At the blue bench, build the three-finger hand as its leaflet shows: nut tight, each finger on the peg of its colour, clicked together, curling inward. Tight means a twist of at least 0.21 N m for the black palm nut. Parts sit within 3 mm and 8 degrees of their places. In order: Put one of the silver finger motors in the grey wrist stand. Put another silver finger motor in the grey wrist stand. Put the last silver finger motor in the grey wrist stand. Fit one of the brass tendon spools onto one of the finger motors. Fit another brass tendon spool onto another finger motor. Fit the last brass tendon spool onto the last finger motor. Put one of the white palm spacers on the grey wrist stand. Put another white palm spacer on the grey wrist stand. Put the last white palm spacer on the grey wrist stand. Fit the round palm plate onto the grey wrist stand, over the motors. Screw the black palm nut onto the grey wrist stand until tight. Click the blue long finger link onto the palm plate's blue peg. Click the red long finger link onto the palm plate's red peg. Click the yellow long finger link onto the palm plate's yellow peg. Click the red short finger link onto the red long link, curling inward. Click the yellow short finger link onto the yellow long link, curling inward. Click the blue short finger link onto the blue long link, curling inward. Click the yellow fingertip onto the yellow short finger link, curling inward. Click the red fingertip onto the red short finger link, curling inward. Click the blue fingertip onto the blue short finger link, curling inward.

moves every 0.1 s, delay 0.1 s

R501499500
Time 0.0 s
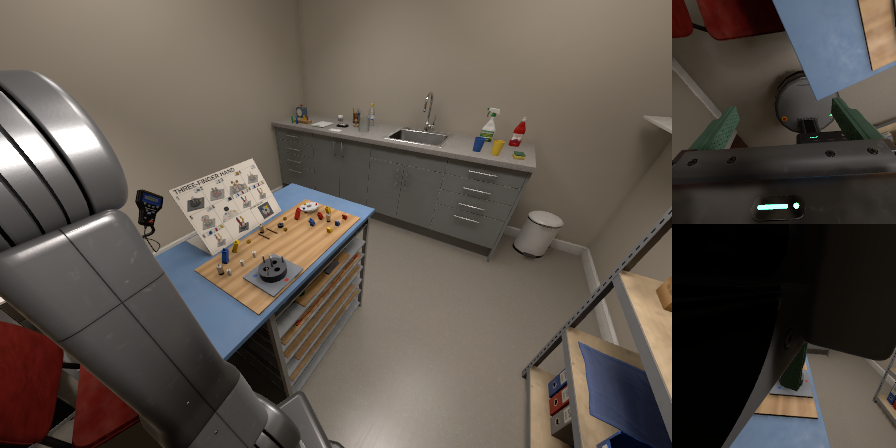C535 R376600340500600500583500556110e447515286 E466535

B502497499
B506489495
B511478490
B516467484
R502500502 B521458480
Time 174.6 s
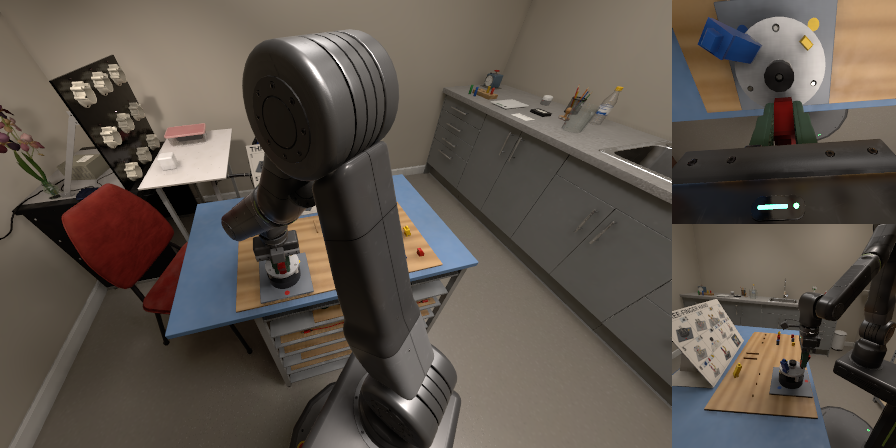C543 R462646356500600500597500525020e498518305 E531543

R501505500
R501504500
R501505500
R501507500
R501509500
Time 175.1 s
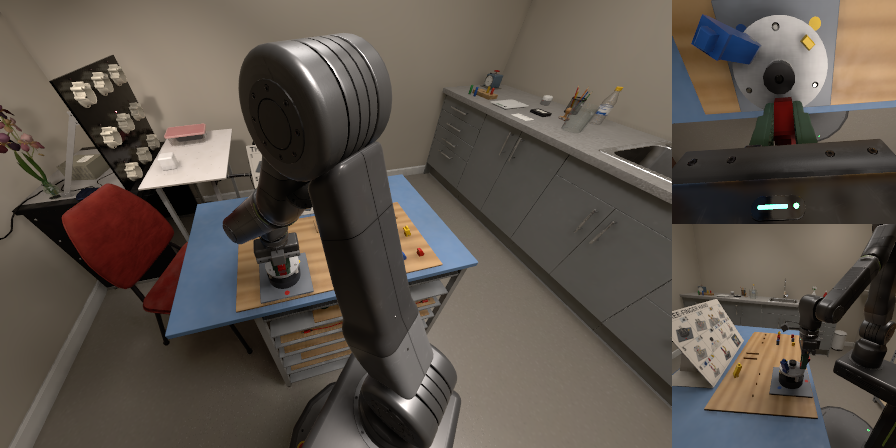C543 R462648356500600500597500526020e496519306 E531543

R501510500
hold
R501511500
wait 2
R502506500
R502502500
R502500500
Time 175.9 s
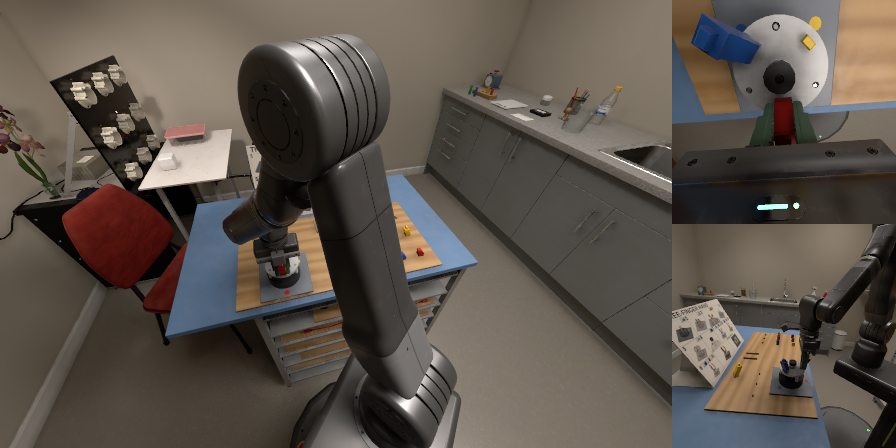C543 R461648356500600500597500526020e496519307 E531543

R501498500
R501497500
hold
hold
R501499500500500500500
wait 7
R501500500500500500511
hold
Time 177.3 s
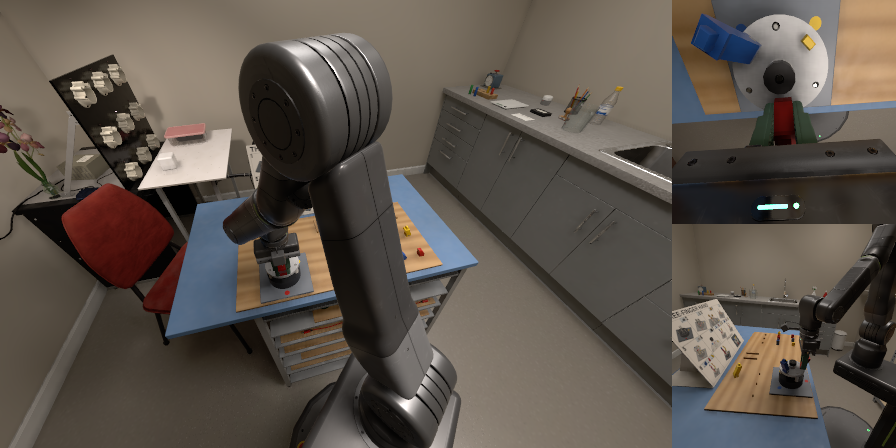C543 R462648355500600500597500526020e497519306 E531543

hold
hold
R501496500
R501483500
R501470501500500500511
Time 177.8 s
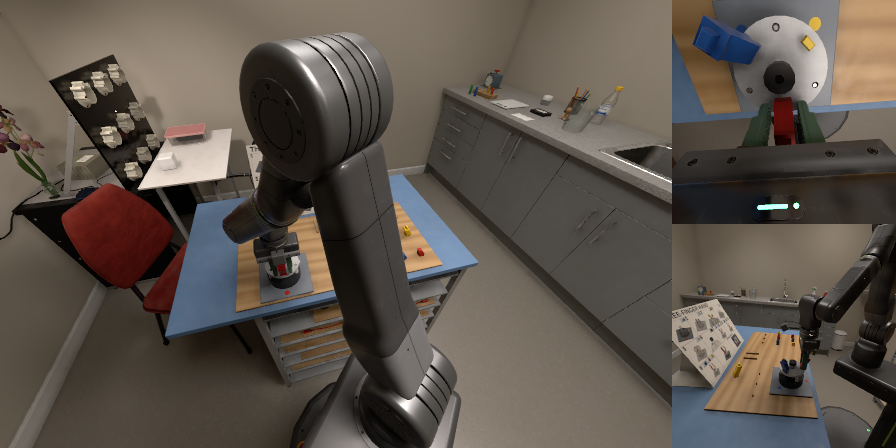C543 R462647356500600500597500526031e497519306 E531543

R501459503500499500500
R499458510500497500500
R494472526500495500500
R490490542500492499500
R488504549500490499500
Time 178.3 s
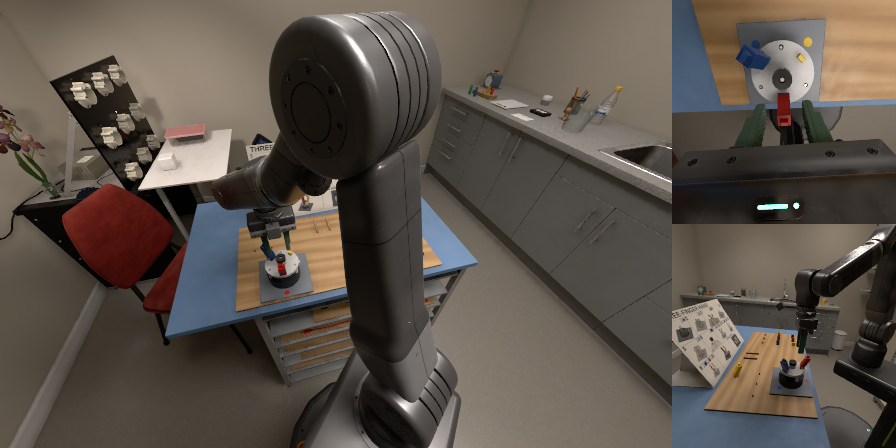C543 R459629364500600501595500531042e504515301 E531543

R488510549500488500500
R489513548500487500500
R490514548500487500500
R489516547500486500500
R489518546501486501500
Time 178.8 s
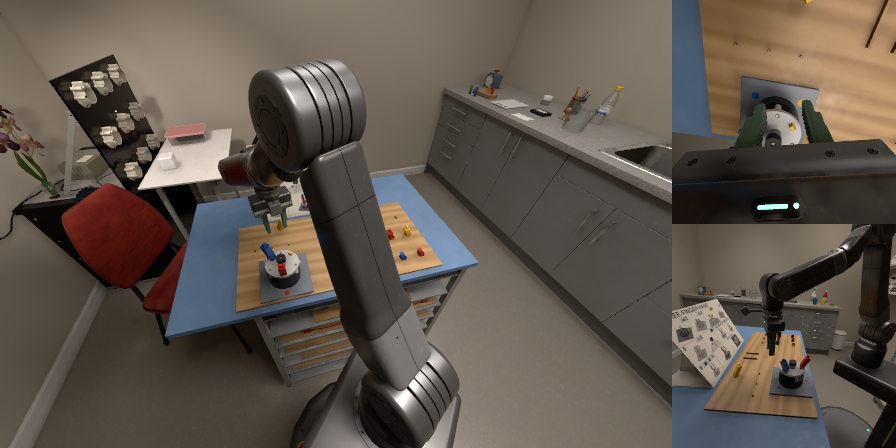C543 R453635390501600499585500552042e493526320 E531543

R489519546501487501500
R489518545500487500500
R490517543500488500500
R491515538501489500500
R494512529501490500500
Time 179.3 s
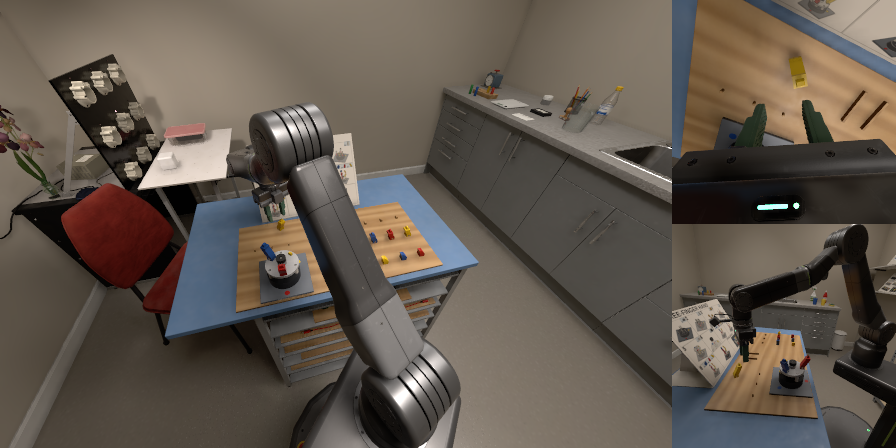C543 R447645414500600499571500571042e484542339 E531543

R496508519501492501500
R498503509
hold
hold
hold
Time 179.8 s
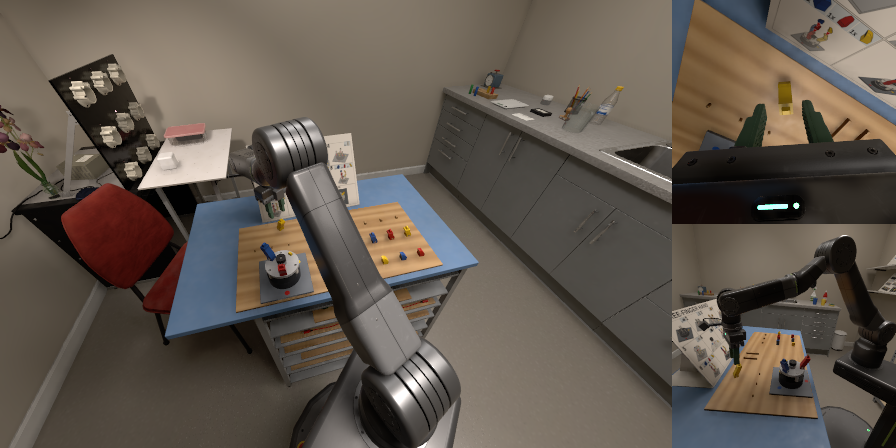C543 R445648421500600500564500577042e481550345 E531543

hold
hold
R500499498
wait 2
R501501499
R502511499
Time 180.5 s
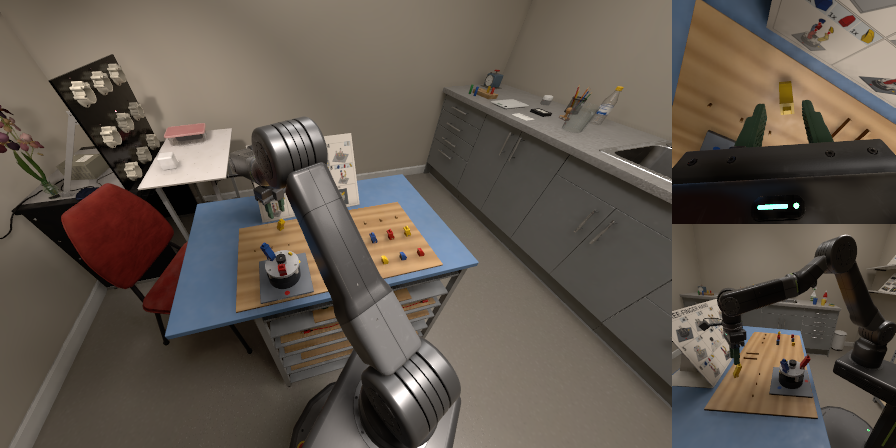C543 R445648421500600500564500577042e481549345 E531543

R504523499500499500500
R503532499
R502534499
R501528499
R501520499
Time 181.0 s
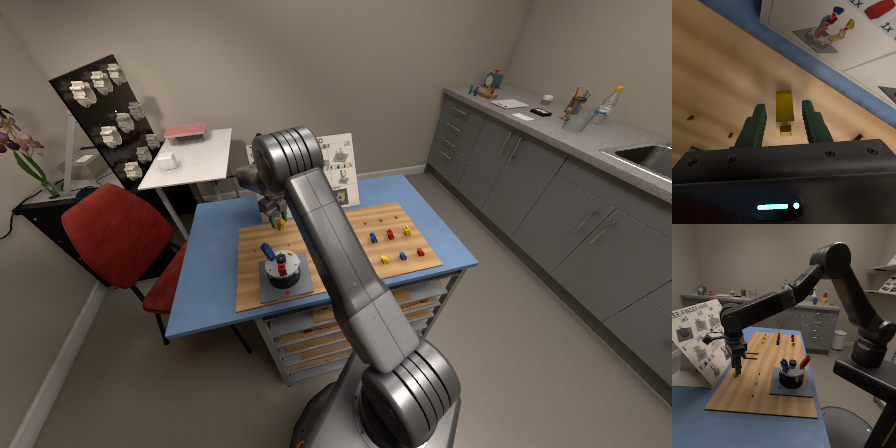C543 R446662421500600500563500578042e479554348 E531543

R500509499
hold
hold
R501499500500500500460
R501500500500500500460
R501500499500500500460
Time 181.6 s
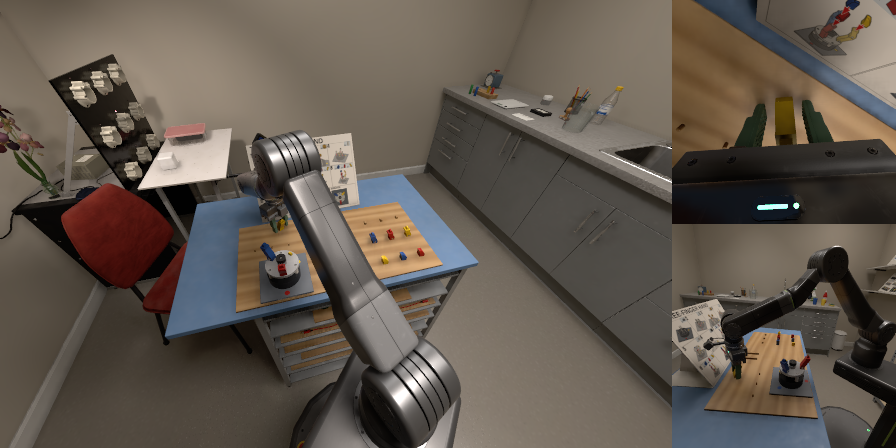C543 R446666421500600500563500578042e478557350 E531543

R500499499500500500460
hold
hold
R501499499
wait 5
R501486498500499500500
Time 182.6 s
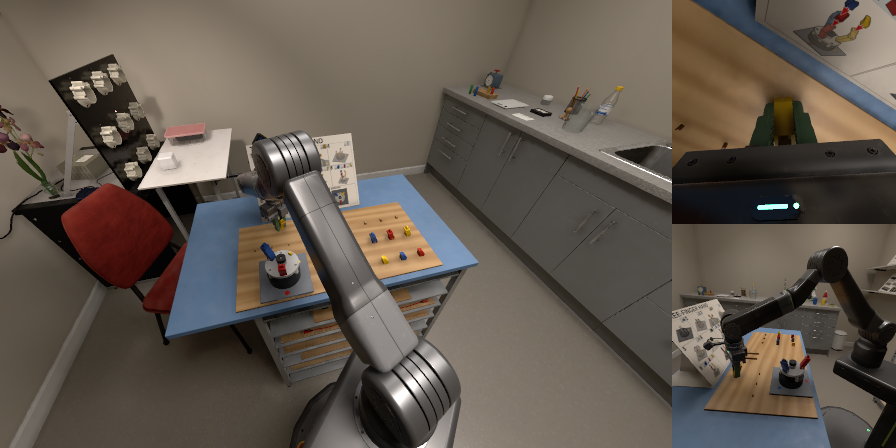C543 R446666421500600500563500577020e478557350 E531543

R502474496500496500500
R505470487500489500500
R508474479500481500500
R511478472500476500500
R512482469500472500500
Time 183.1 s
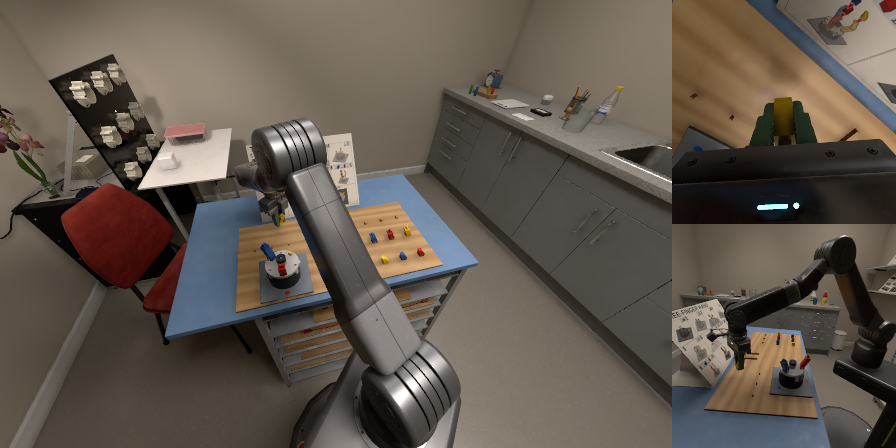C543 R448655416500600500550500587020e481548344 E531543

R513485467500469500500
R513486467500466500500
R513487467499465499500
R513487467499465499500
R513487466500465500500
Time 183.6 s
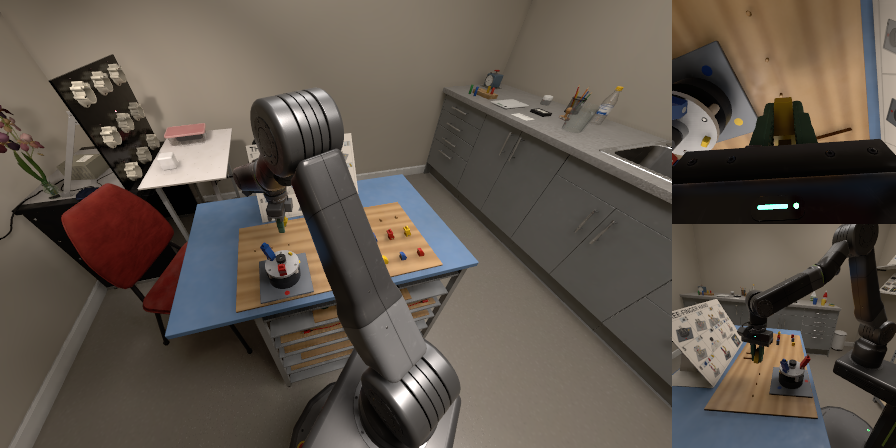C543 R455648400500600500494500600020e488535332 E531543

R514487466500465500500
R514487467499466500500
R513489468499468500500
R512492471500472500500
R511497475500476500500
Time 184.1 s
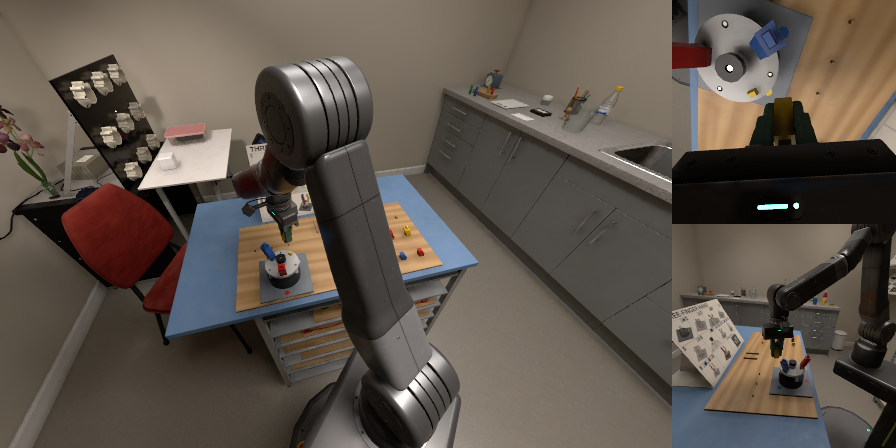C543 R461641382500600500436500576020e495524319 E531543

R508503483499482500500
R504507490499489500500
R502506495
R501502498500499500500
hold
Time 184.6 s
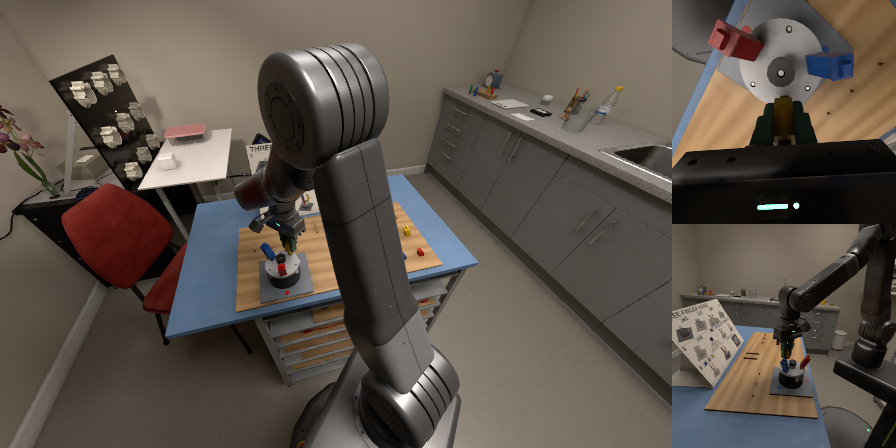C543 R465643374500600499417501555020e497522314 E531543

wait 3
R501500500
hold
hold
R501499500
hold
hold
R500502500501499500500
R500504500
R501505500
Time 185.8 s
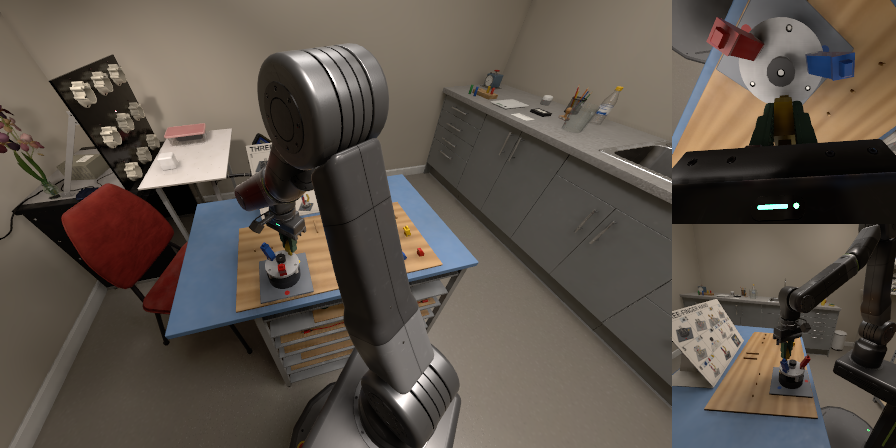C543 R465643374500600500416500555020e497522315 E531543

R501504500
R501504500
R501505499
R501505499
R501505499
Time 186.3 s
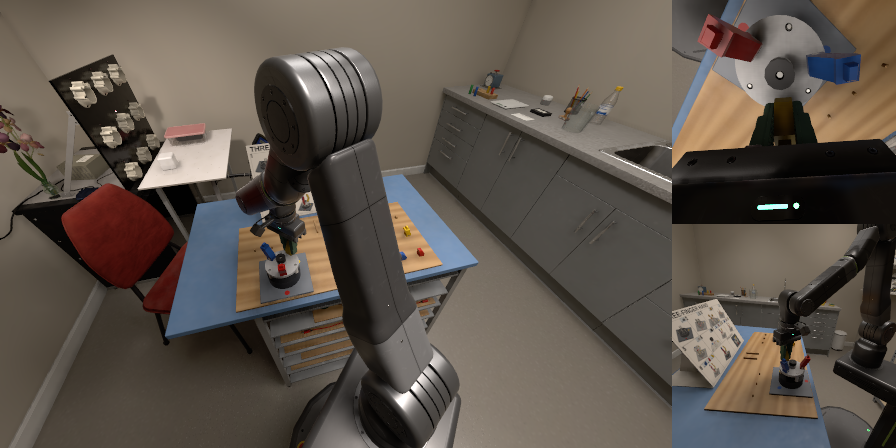C543 R465646375500600500416500555020e496523316 E531543

R501505500
R501504500
R501504500
R501507499
R501509499500500500500
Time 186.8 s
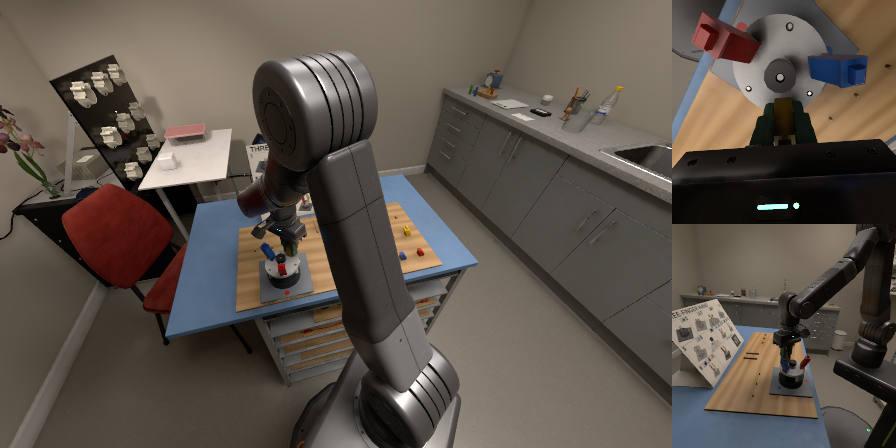C543 R465648375500600500416500554020e495523317 E531543

R501511499
hold
R501510500500500500500
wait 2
R501506499
R501502499
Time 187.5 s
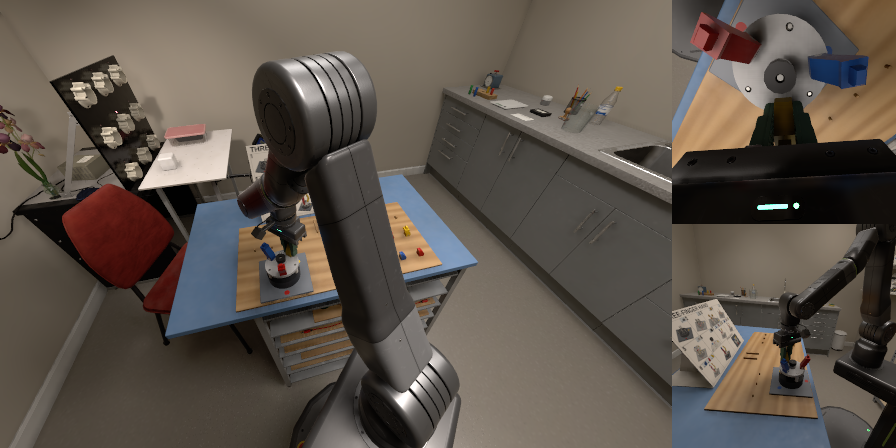C543 R464648375500600501416499554020e495524318 E531543

R501499499
R501497499
hold
hold
R501499499
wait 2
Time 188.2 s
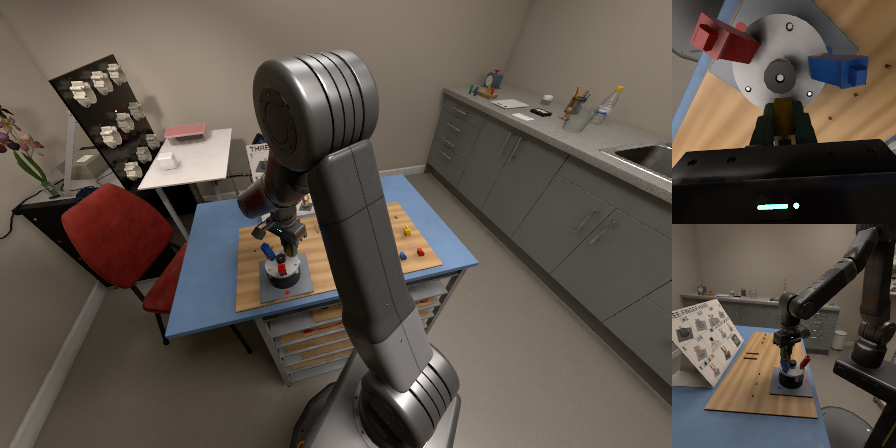C543 R465648374500600501416499554020e495523316 E531543

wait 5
R501499499500500500511
hold
hold
hold
R500497500
R500484500
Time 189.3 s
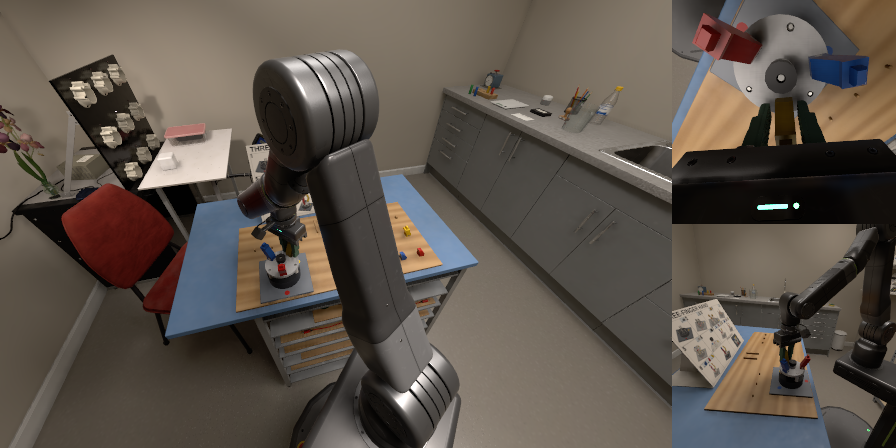C543 R465648374500600501416499554031e495523316 E531543

R502469500500500500511
R506457501500501500500
R512458504500502500500
R527475511500504500500
R542495517499507500500
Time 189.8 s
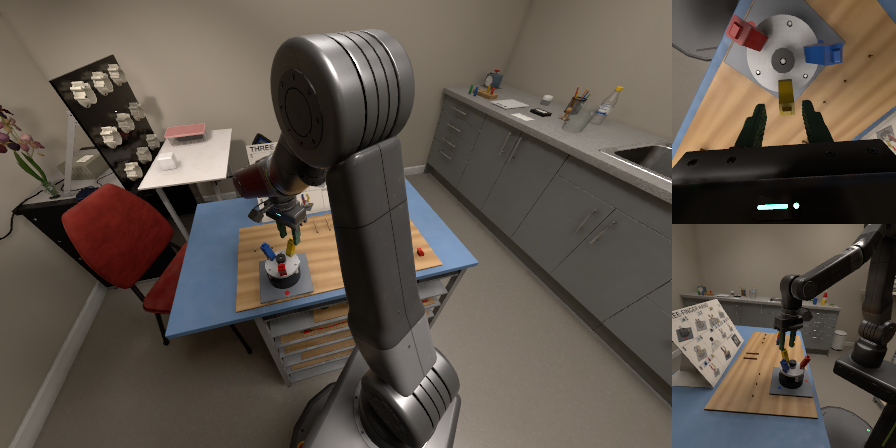C543 R467632375500600501417499555042e503518309 E531543

R549507519499509500500
R549512519500510500500
R549514518500511500500
R548513519500512499500
R548513519500512499500
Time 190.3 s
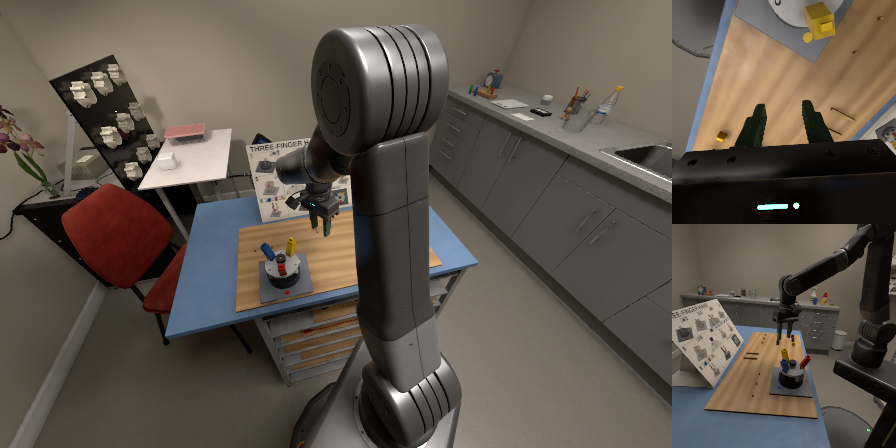C543 R491634385499600500427499568042e511518315 E531543

R548513519501512500500
R549513518501513500500
R548513518500513499500
R548513519500513499500
R548513518500513499500
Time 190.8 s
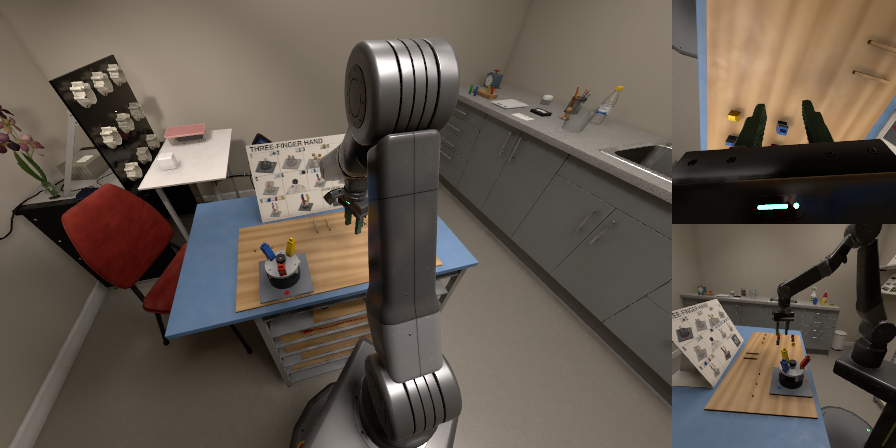C543 R516641396500600500445500584042e518522326 E531543

R548513518500512500500
R547512518500511500500
R545512517501511499500
R540511515501510499500
R531508511500508500500
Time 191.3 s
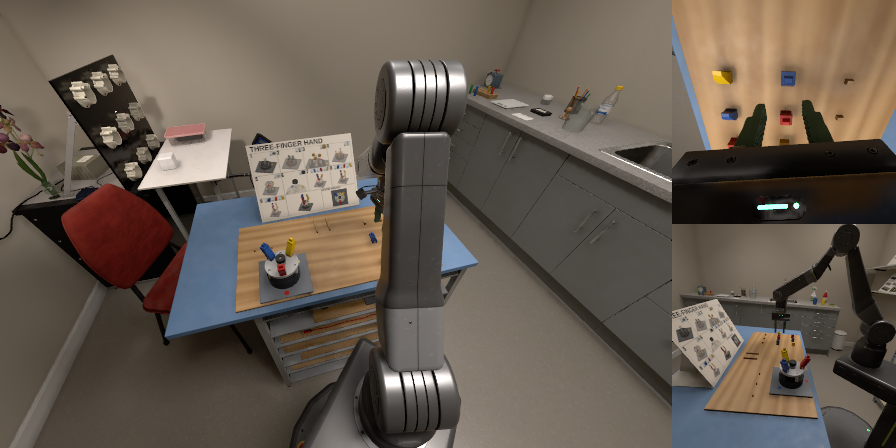C543 R541649406500600500465500594042e528528338 E531543

R521505507500506500500
R510502503501504499500
R503499500
hold
hold
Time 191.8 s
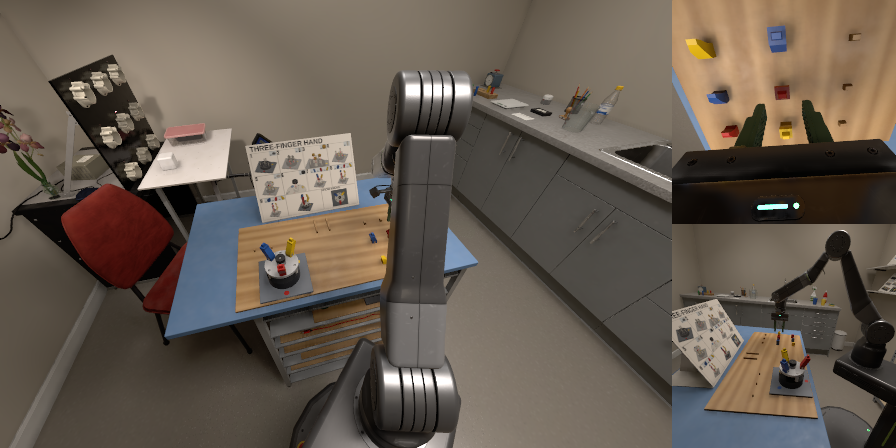C543 R551651410500600500474500597042e532531343 E531543

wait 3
R500499498
hold
hold
R500501499
R500510498
R501519498
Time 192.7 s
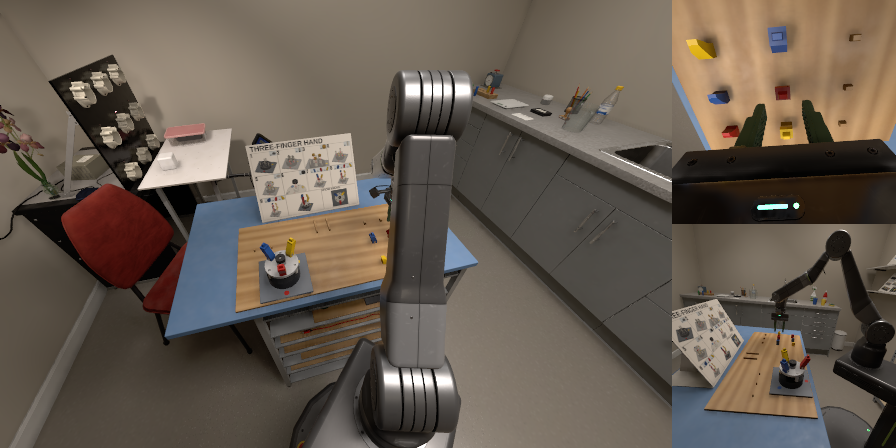C543 R551652410500600500474500597042e532531343 E531543

R501526498
R501527498
R500523498
R500516499
R500508499
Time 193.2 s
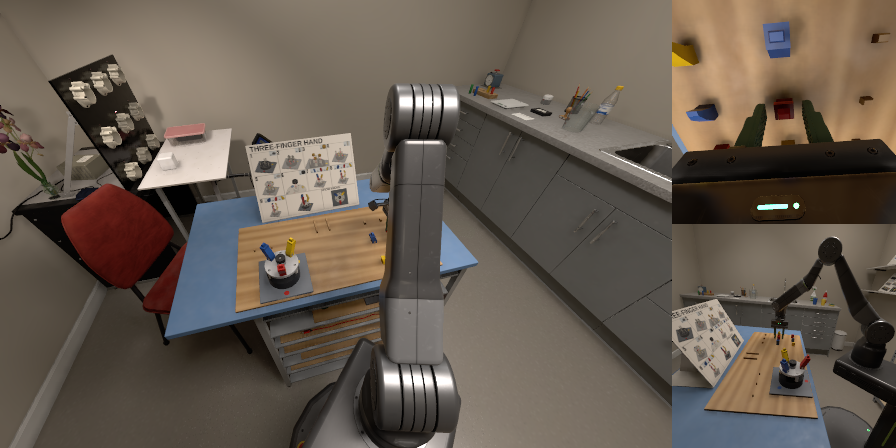C543 R551665409500600500474500597042e533537349 E531543

hold
hold
R500499499500500500460
R500499499500500500460
R500499499500500500460
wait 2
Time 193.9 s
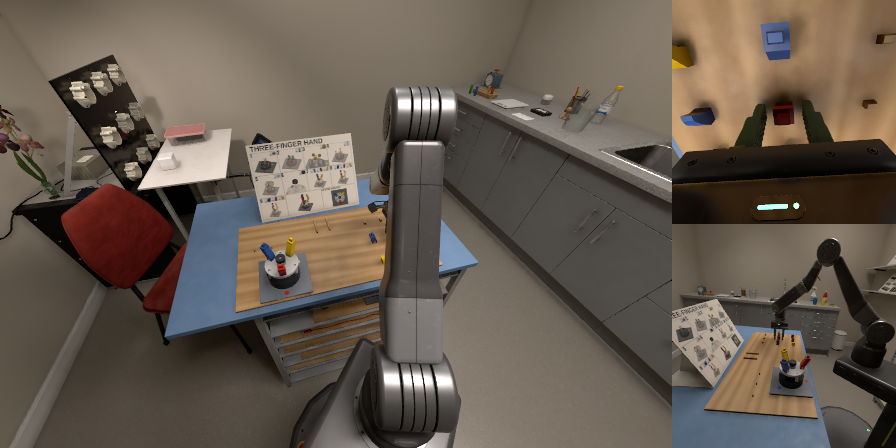C543 R551666409500600500474500597042e533538351 E531543

R500499499500500500475
hold
hold
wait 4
R499485497500501500500
R494470495500503500500
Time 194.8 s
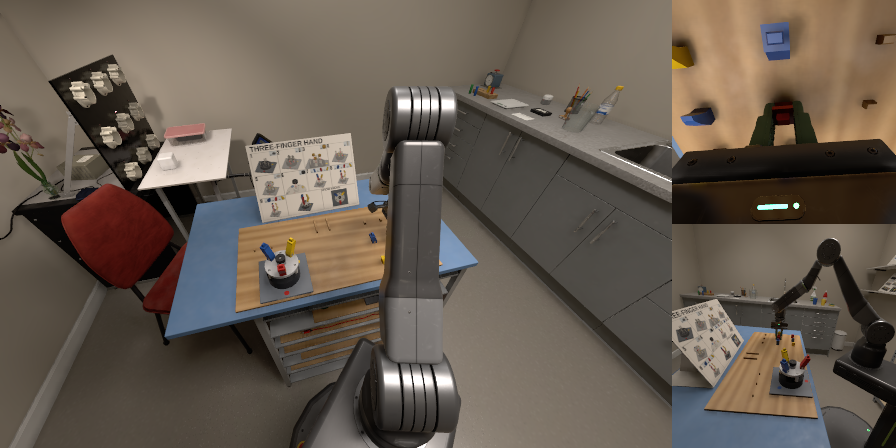C543 R551666409500600500474500597020e533538351 E531543

R480465486500508500500
R467470477500513500500
R459476473500517500500
R456481471500519501500
R455484471500522501500
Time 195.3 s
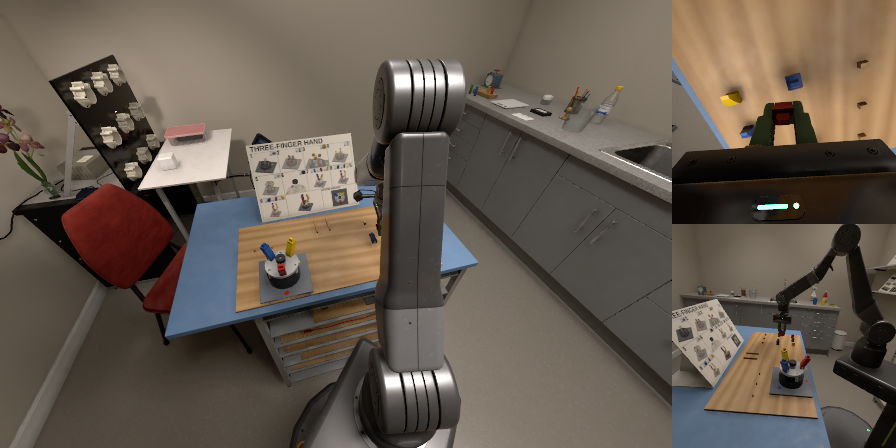C543 R536651400501600500496500600020e526527337 E531543

R454484470500523500500
R454484470499524500500
R455484470499526501500
R455484470500527501500
R455484470500527501500
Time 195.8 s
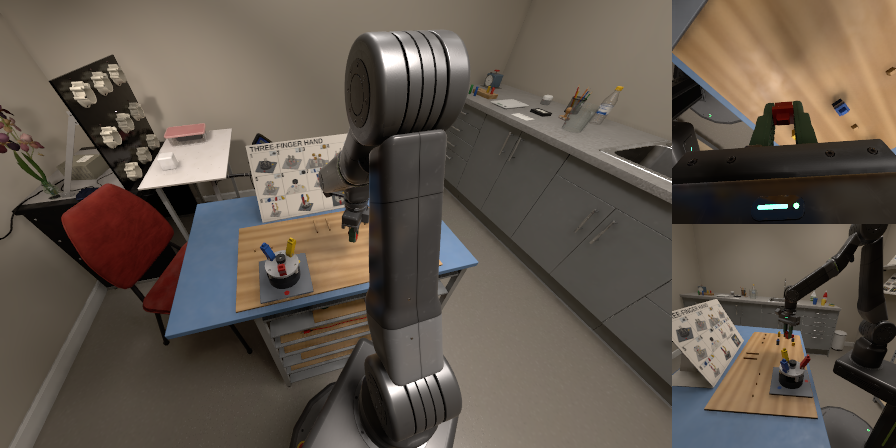C543 R512642384500600500540500592020e517519320 E531543

R455484470500526501500
R455484471499526500500
R454484471499526500500
R454484471500525501500
R455484471500523501500
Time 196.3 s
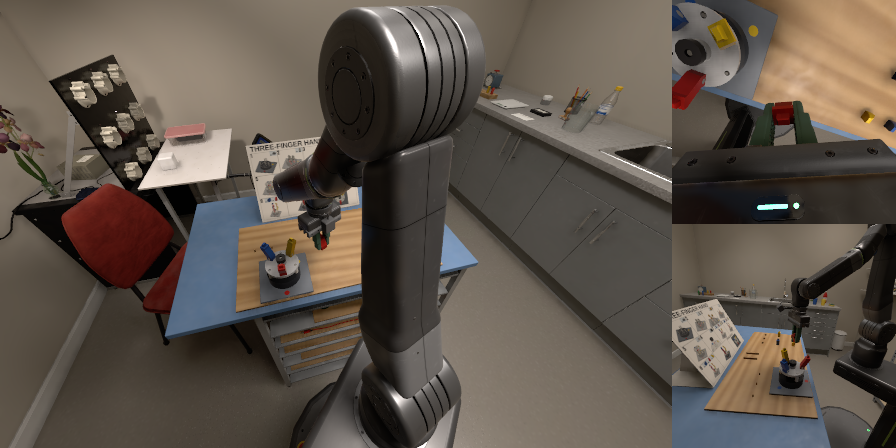C543 R487634369501600500578499562020e513515305 E531543

R455484471500521501500
R456487472499519501500
R460491475499517501500
R472500482500513501500
R484508490500508501500
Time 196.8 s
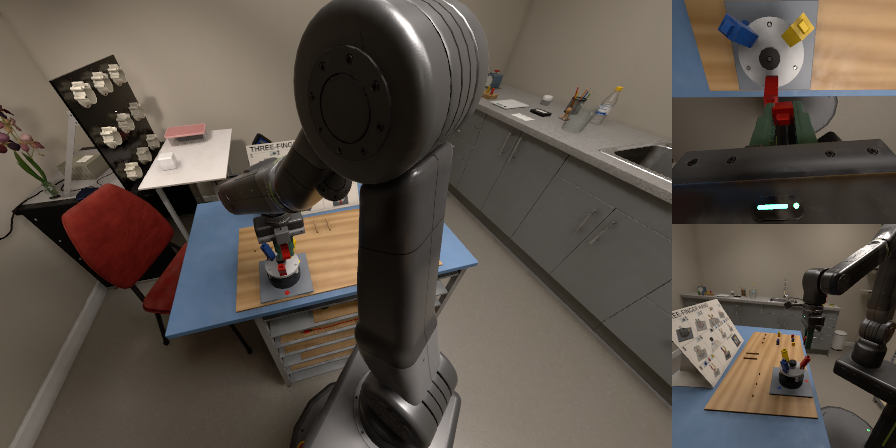C543 R465628355500600500595500531020e510513296 E531543

R494507496500504501500
hold
R501499500500500500500
hold
R501500500
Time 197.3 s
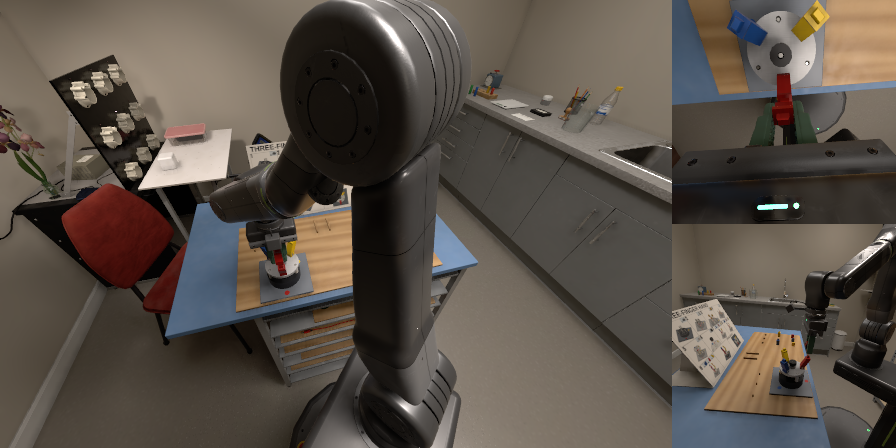C543 R462630353500600500597500526020e507514296 E531543

R501502499
R501504499501499500500
R501505500
R501505500
R502505500
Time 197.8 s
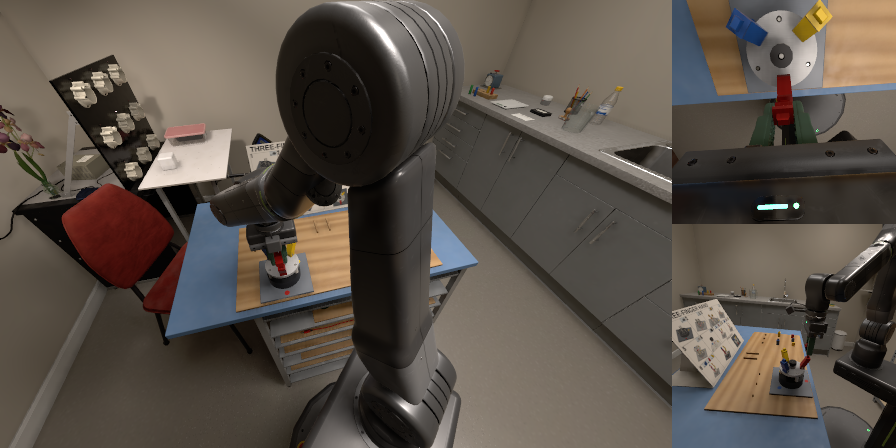C543 R462632353500600501596500526020e507514297 E531543

R501505500
R501504500
R501504500
R501505499
R501505499
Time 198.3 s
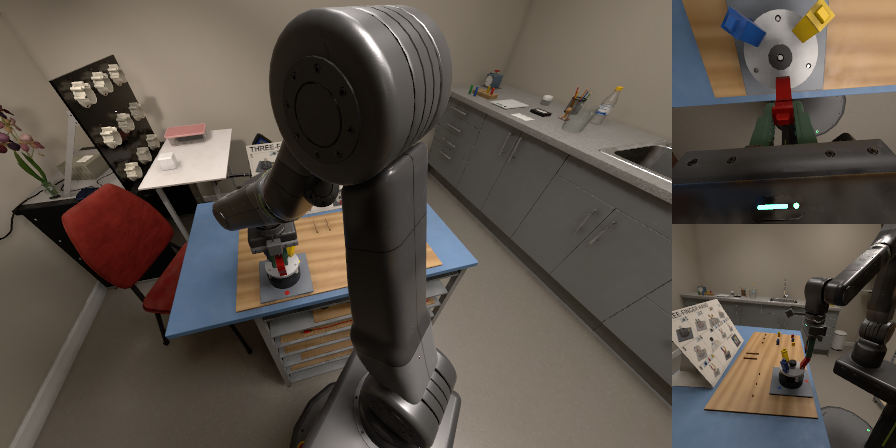C543 R462635353500600501596500526020e505515298 E531543

R501505500
R501506500
R501508500
R501510500
hold
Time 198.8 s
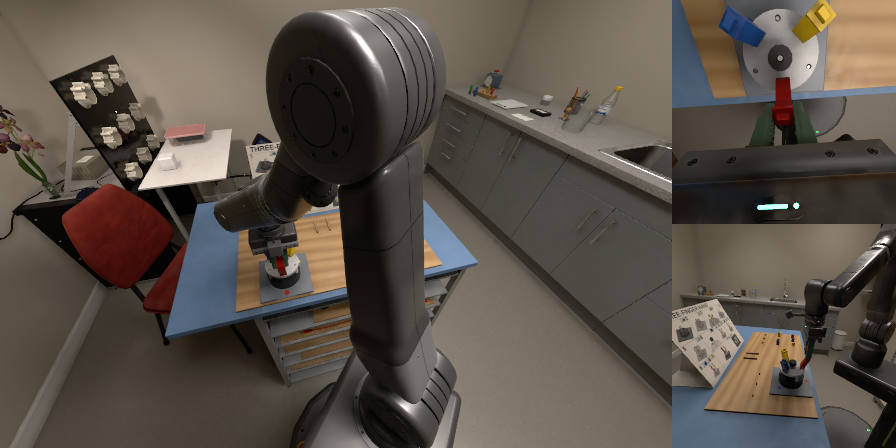C543 R462636353500600501596500526020e504515299 E531543

hold
R500506499
R500502499
R500499499
R500497499
hold
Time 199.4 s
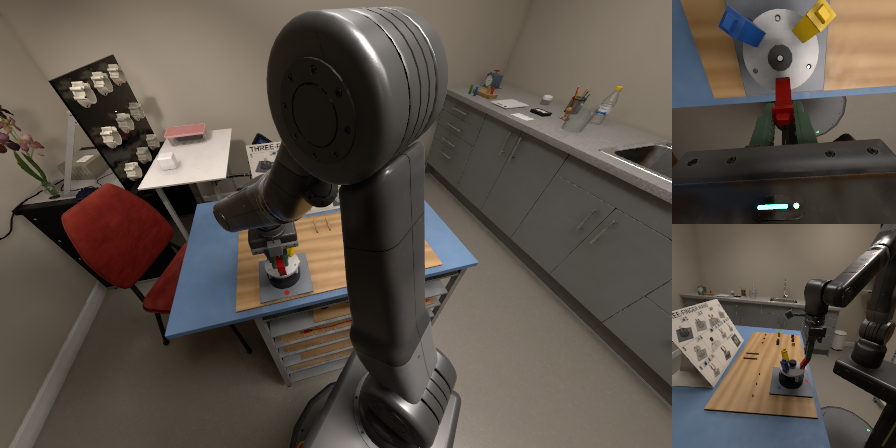C543 R462635353500600501596500526020e505515298 E531543

hold
R501499499
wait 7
R501499499500500500510
hold
hold
hold
R501500500
hold
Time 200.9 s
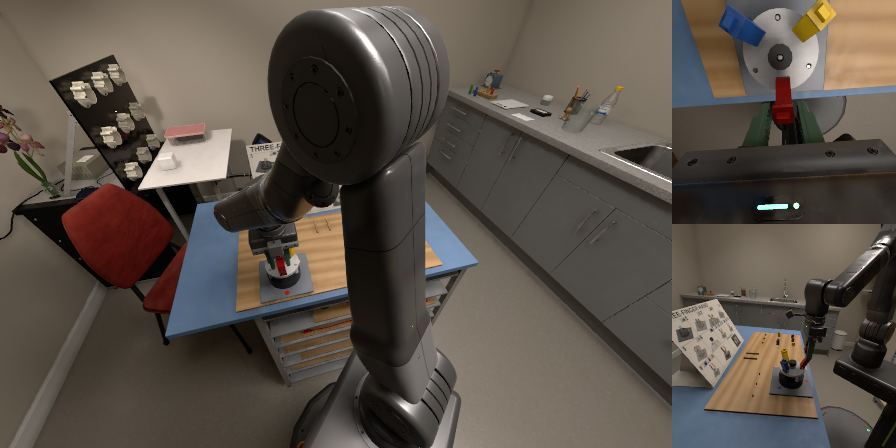C543 R462635353500600501596500526030e505515298 E531543

R501496500
R501482500
R503469501500501500512
R512464506500504500500
R523470512500507500500
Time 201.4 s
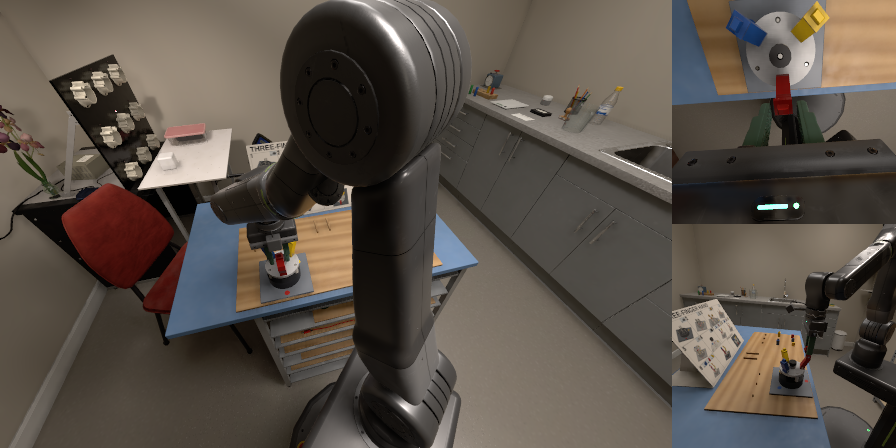C543 R463629353500600501597500526030e509513295 E531543

R535487520500510500500
R543504524500513500500
R546513526500515500500
R546514526500517500500
R546514526500518500500
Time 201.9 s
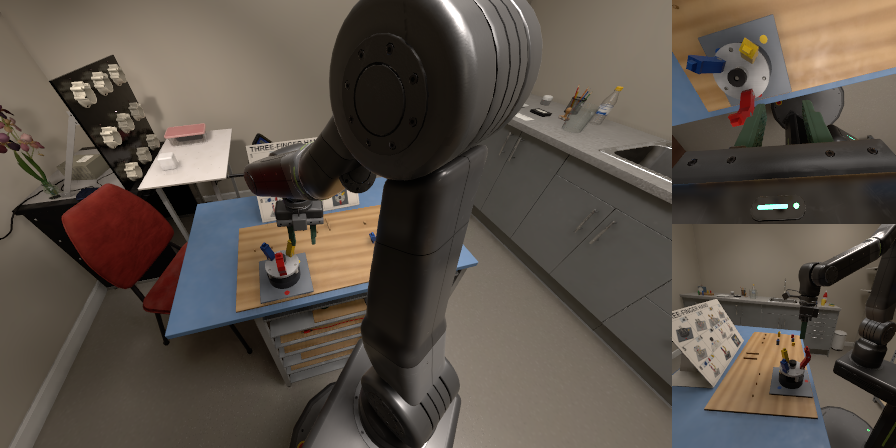C543 R481624363499600500600500506042e516512296 E531543

R546515525500520499500
R547515525500521499500
R547515526501521500500
R546514526501522500500
R546514526500523499500
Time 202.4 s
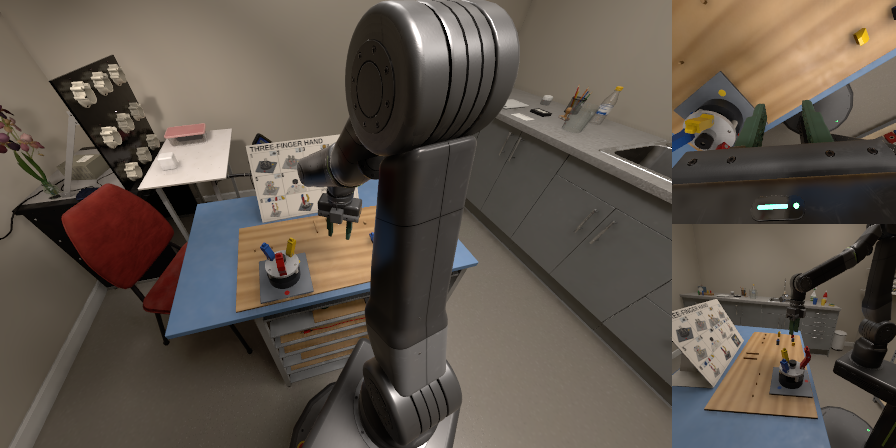C543 R505631377499600500595501470042e518514307 E531543

R546515526500523499500
R546515526501523499500
R546514525501522499500
R546514525500522500500
R546515525500522500500
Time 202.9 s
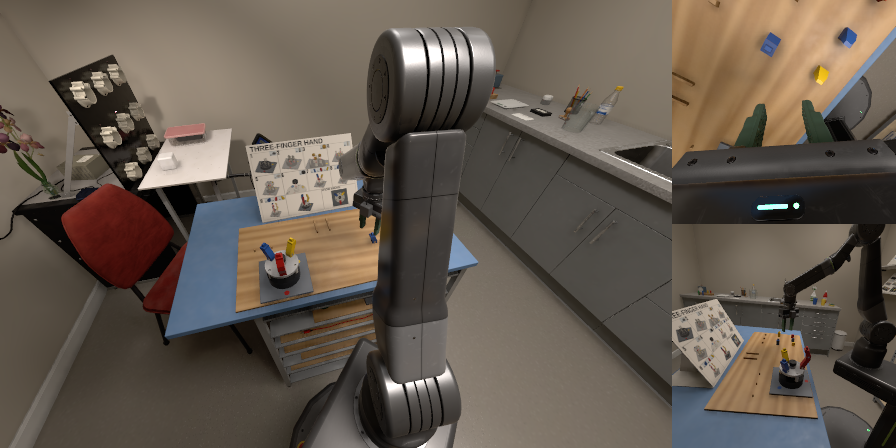C543 R529639391500600500575500434042e524519322 E531543

R546515526500521499500
R545514526501519499500
R545514525501518499500
R543513523501517500500
R538511521500515500500
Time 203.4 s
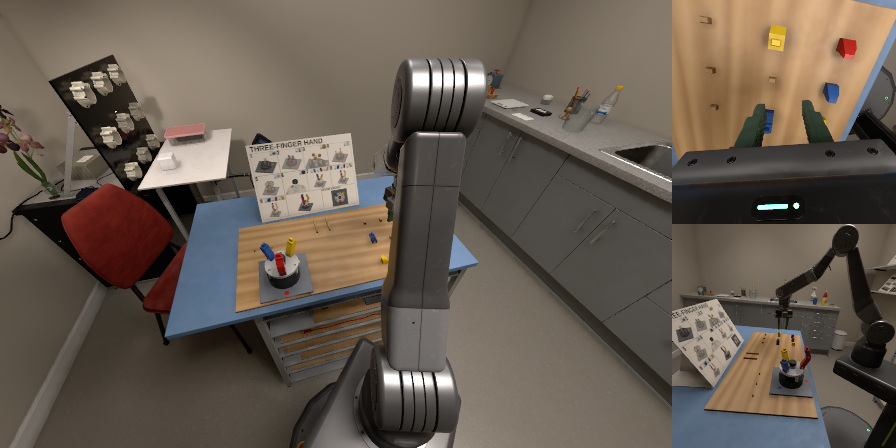C543 R553647405500600500545500411042e534528338 E531543

R530508516500513499500
R520506510501511499500
R510502504501506500500
R503500501500502500500
hold
